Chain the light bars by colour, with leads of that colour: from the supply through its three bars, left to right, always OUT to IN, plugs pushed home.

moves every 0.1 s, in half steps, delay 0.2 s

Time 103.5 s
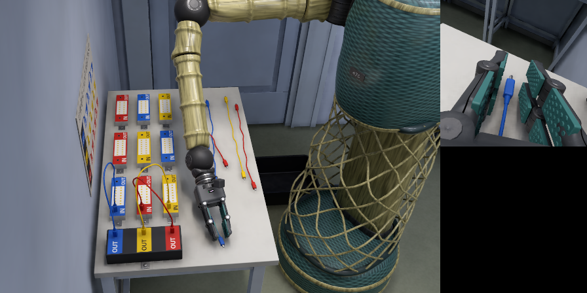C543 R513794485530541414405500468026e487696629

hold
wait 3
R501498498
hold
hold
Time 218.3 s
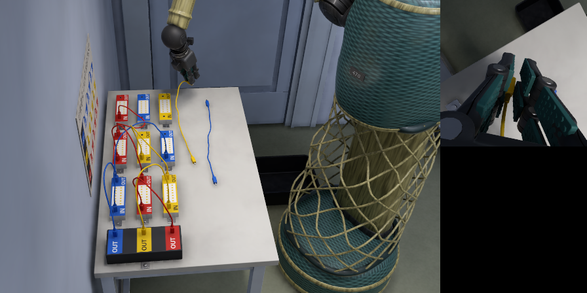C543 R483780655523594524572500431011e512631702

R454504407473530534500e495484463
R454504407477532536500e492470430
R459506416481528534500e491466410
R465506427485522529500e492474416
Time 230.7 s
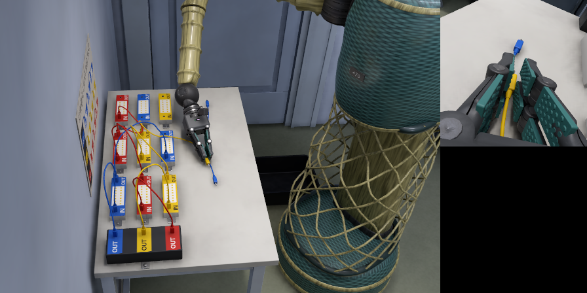C543 R501795568532541414406501466011e497701714

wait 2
R500478500
R498458506502500501500e510476516
R488454516510496504500
R480462525516494506500e505438504
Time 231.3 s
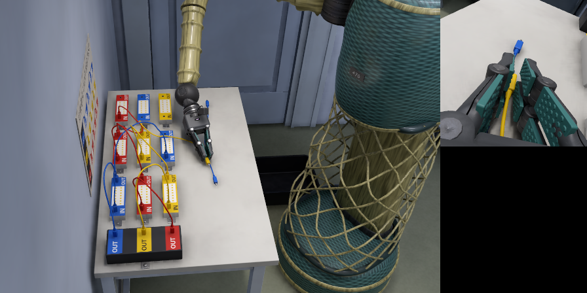C543 R501792568531541414406500466011e497698716

R476468527520492507500e504432501
R476476527526490510500e501426487
R476482527533488513500e495412466
R478488526536486516500e494408458
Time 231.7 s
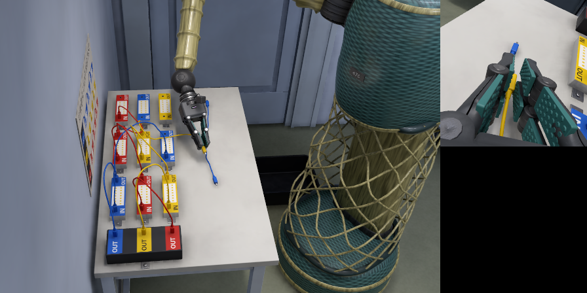C543 R497784574533552421408500462011e498684716

R474488530543484521500e495398442
R471492536548482524500e496378419
R469492542551482526500e502364398
R469492542552482529500e507376395
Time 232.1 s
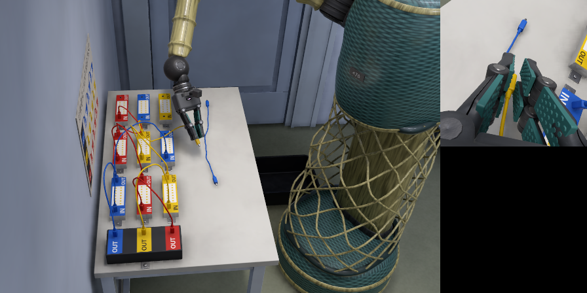C543 R491781581531576442412500452011e498663705

R469492545550482534500e512394401
R468494546549482535500e515406398
R469498547548480534500e515422401
R470498546546482535500e520426392
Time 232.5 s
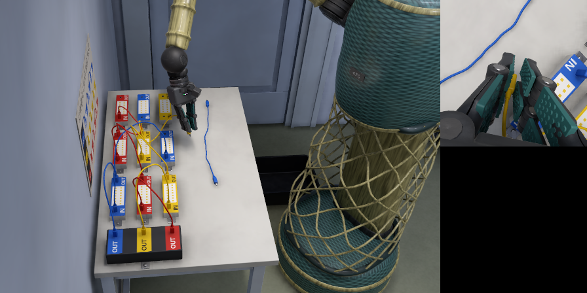C543 R484780590517596476419499441011e500641686

R468498549544482538500e525426381
R468498552544480541500e531428362
R467500556542482540500e534440352
R462504562538484539500e530462369
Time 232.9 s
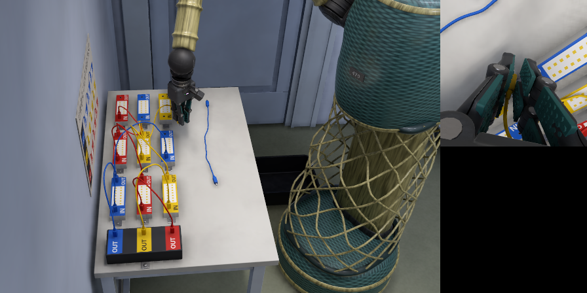C543 R477780601491599508428500430011e505626663

R461510556529486531500e510492421
R470520543517492517500e494514468
R483522528
R494514510
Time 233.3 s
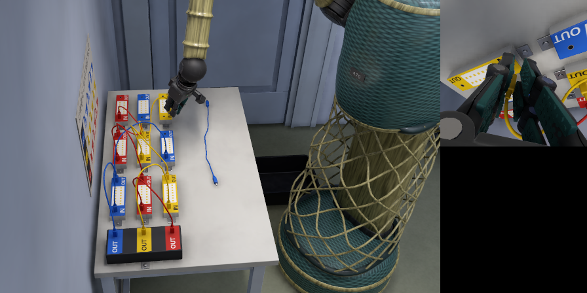C543 R469781613466590529436500423011e508623645

hold
hold
hold
hold
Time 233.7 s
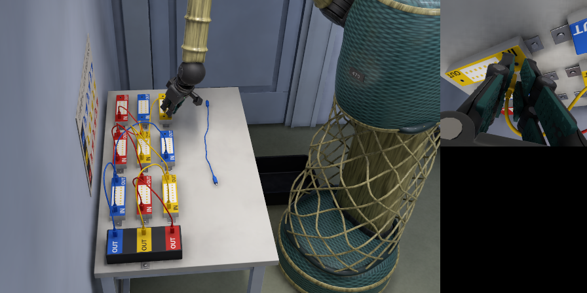C543 R468784615464589530437500423011e507624645

R500502500
R498504499499500502500
R497508497
R498510499
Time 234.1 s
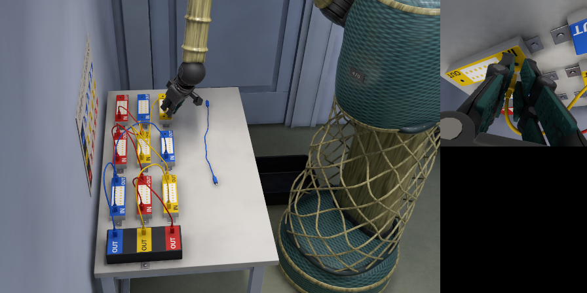C543 R468784615464589529437500423011e507624645

R500510500
R501510498
R501510498
R500510500
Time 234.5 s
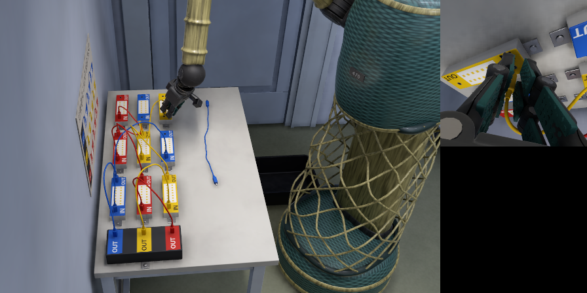C543 R467787615464589529437500423011e506626644

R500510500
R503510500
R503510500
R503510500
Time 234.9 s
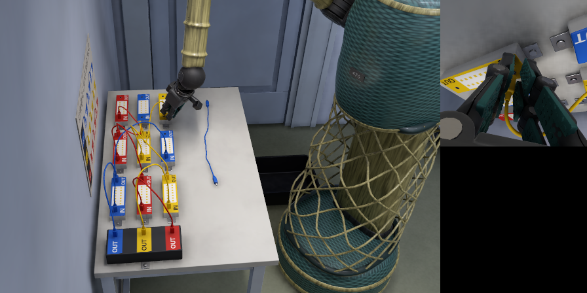C543 R467789615464589529437500423011e505628643

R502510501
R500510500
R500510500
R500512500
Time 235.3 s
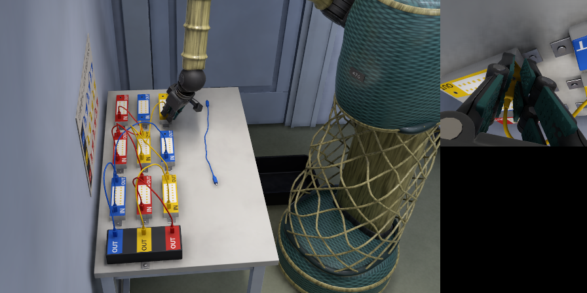C543 R468791615464589529437500423011e504629642

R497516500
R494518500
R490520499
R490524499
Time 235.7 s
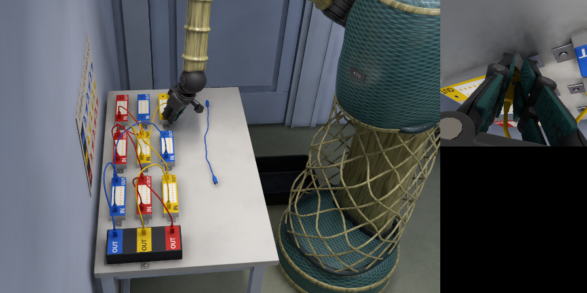C543 R469792615465589530436500423011e504630641

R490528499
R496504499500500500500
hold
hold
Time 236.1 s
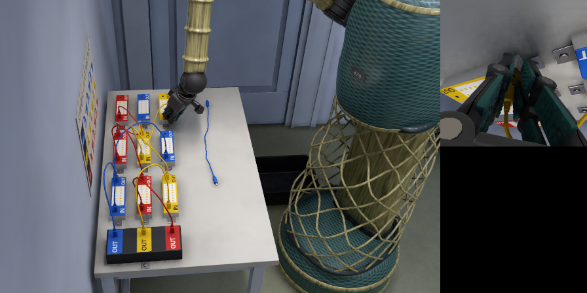C543 R469792615464588531436501423011e504630639

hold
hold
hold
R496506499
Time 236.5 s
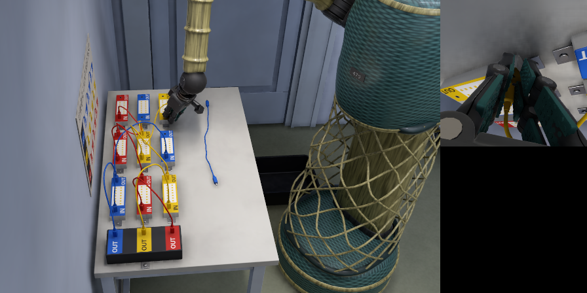C543 R469792615465588531436501423011e504630640

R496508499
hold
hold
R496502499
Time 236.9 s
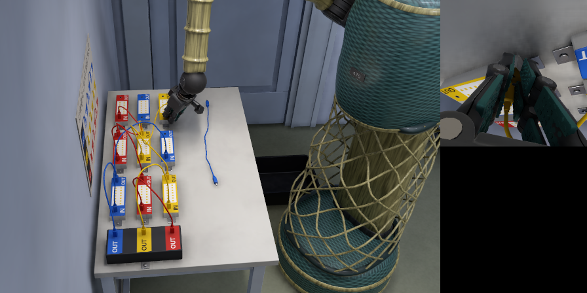C543 R469792615465588531436501423011e504630639

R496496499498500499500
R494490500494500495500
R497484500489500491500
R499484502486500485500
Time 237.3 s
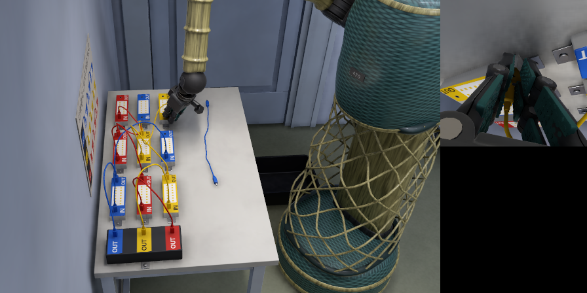C543 R468792615466590529436501423011e504629642

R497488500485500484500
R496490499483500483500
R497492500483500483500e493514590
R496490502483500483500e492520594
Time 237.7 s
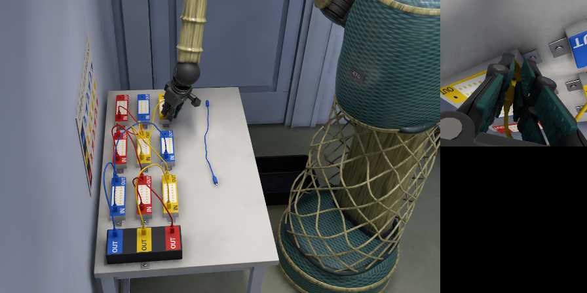C543 R468789615475595520436500423011e504628657

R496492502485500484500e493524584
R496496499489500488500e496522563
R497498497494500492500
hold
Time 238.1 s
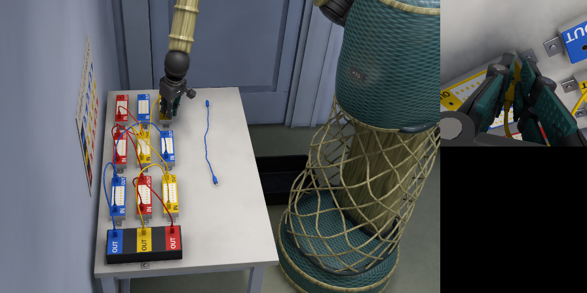C543 R467787615488599509436499423011e502633674

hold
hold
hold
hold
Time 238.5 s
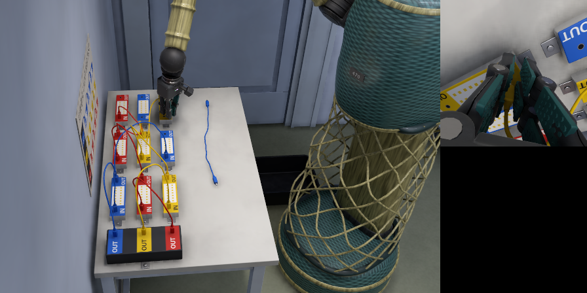C543 R466787615490599508436500423011e502634676

R499500502
R499502502
R499506502
R500508500
R500508500
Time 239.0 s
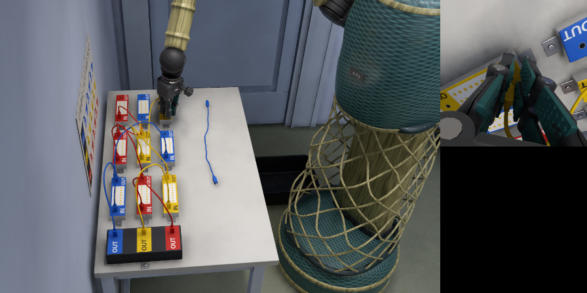C543 R466788615490599508436500423011e502634676

R500506500
R503506500
R503508500
R501508498
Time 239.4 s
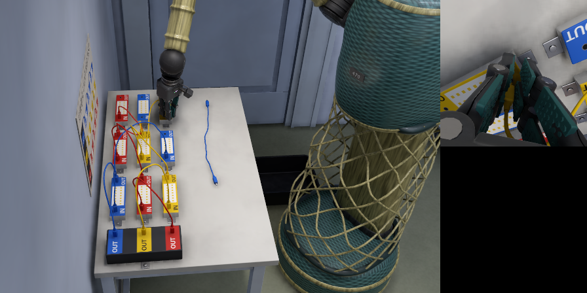C543 R466789616490599508436500423011e501635675

R498506499
R502508501
R502508501
R500500500
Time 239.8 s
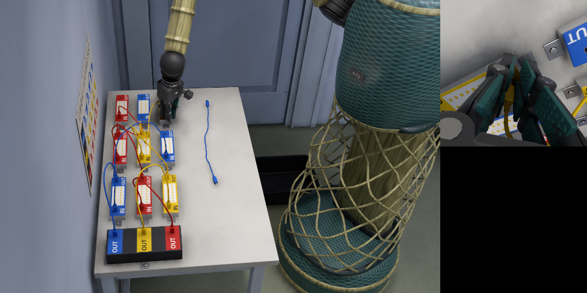C543 R466791615490599508436500423011e501636674

hold
hold
hold
hold
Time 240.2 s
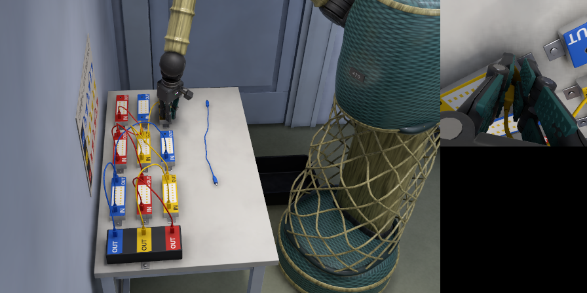C543 R466791615490599508436500423011e501636674

hold
hold
R502502501
R502506501
R502512501
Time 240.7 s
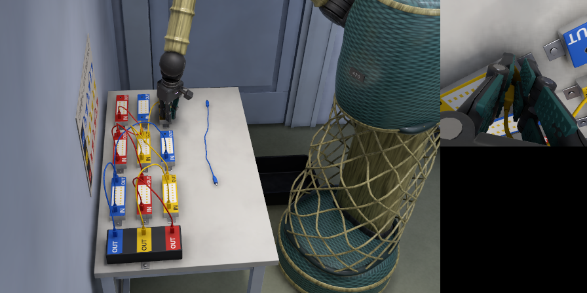C543 R466791615490599507436499423011e501636674

R502516501
R502518501
R502520501
R500522503
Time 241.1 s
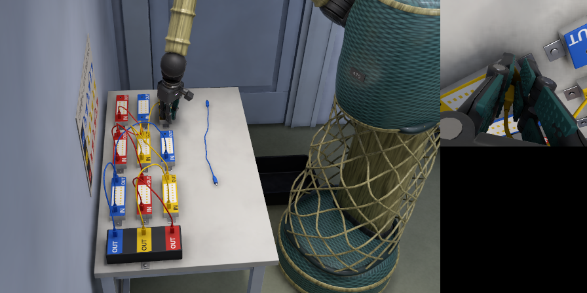C543 R466792615489599508436499423011e500635671

R500524503
R500502500500500500500
hold
hold
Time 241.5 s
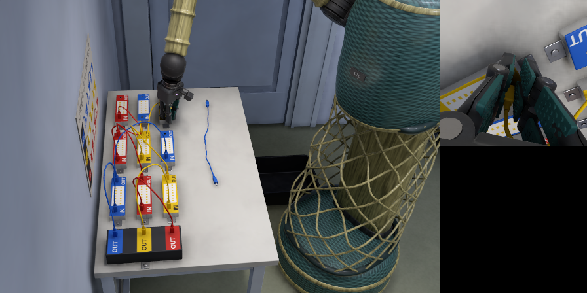C543 R466792615490599508436499423011e500636672

hold
hold
hold
R502500501500500500510
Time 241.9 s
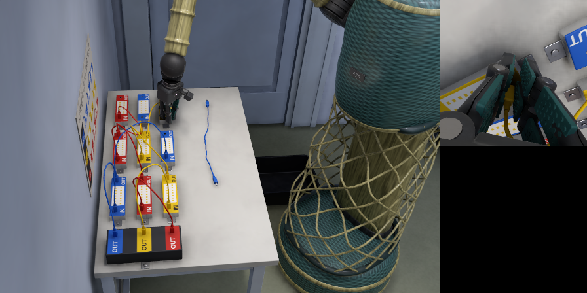C543 R466792615490599508436500423011e500636672

R502496501500500500508
R502488501
R501478498
hold
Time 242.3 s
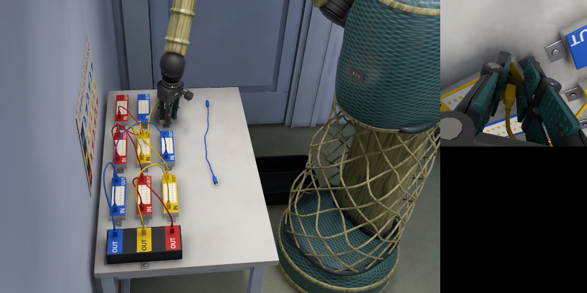C543 R466791616490599508436500423019e501635673

R501494498
hold
R500500497500500500481
R501500498
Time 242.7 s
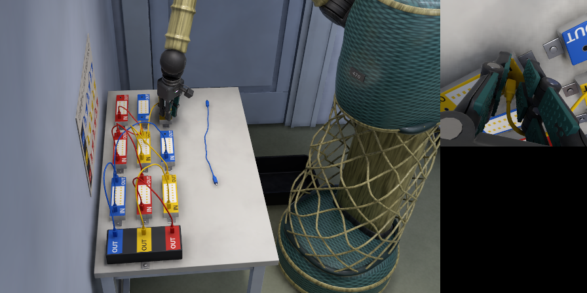C543 R466789616490599508436500423019e502634673

hold
hold
hold
hold
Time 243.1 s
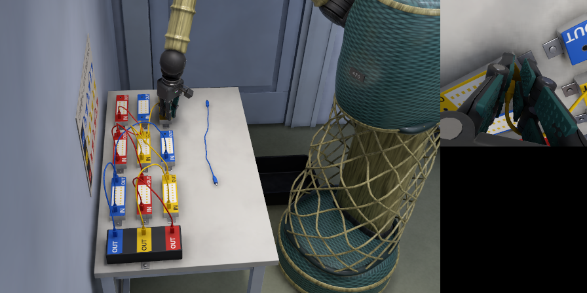C543 R466789615490599508436499423011e502634673

hold
R500506500
R500510500
R500514500e493512502
R500518500
R502520501
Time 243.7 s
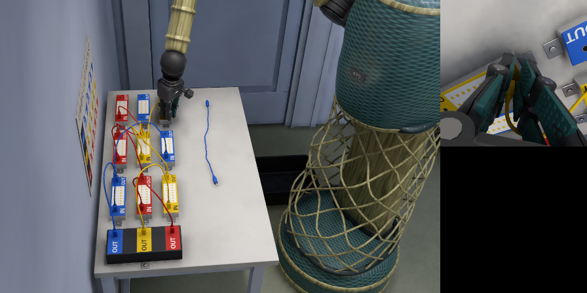C543 R466790615489599508436500423011e501634672

R502524501
R500528500
R499534502
R497502500498500499500
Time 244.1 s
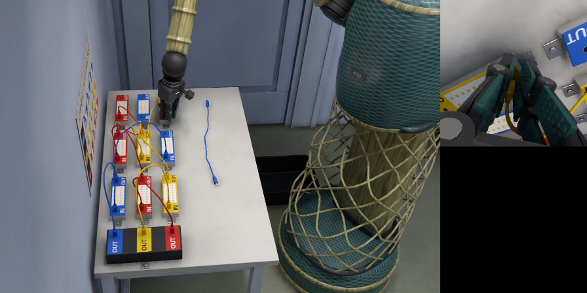C543 R466790615488599509436499423011e501633670

R499502502497500497500
hold
hold
hold
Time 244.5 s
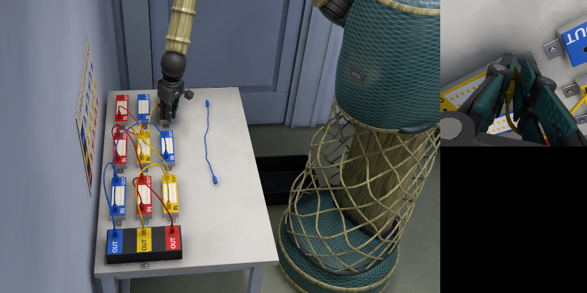C543 R466790615489599508436499423011e502633671

hold
R499504502498500496500
R500506503
hold
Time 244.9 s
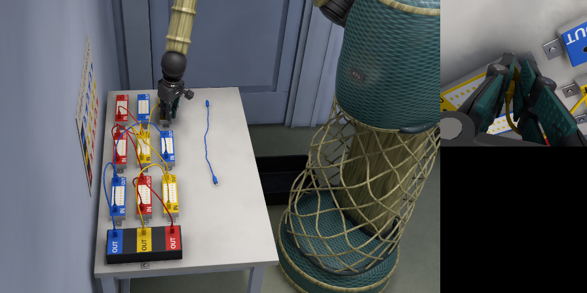C543 R466790615489599508436500423011e501634672

hold
R498500499500500500500
hold
hold
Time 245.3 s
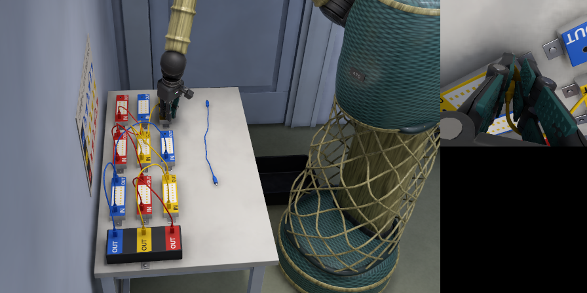C543 R466790615489599508437499423011e502634672

R500500500
hold
hold
hold
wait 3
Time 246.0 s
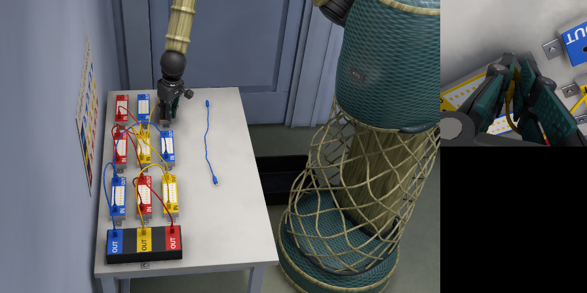C543 R466790615490599508437499423011e502634672

hold
hold
R500500500500500500515
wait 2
R501498498
R503496497
